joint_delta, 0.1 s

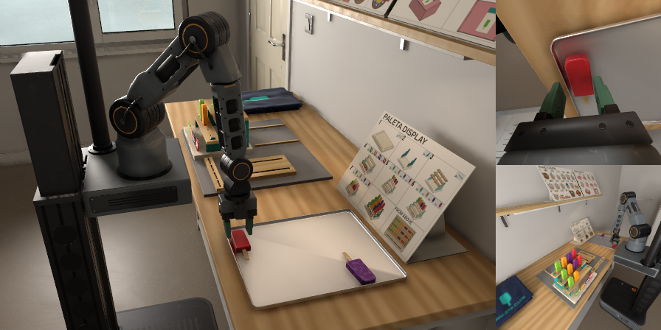R joints 38 38 136 133 -6 -81, 289 -194 50, -1 -8 -100, 100 -1 -1, 48. Torso joints 579. Base. Camera 67 -1210 775, 21 87 -45, 97 -25 -1

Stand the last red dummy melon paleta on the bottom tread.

R495515492443504561500 B500500500
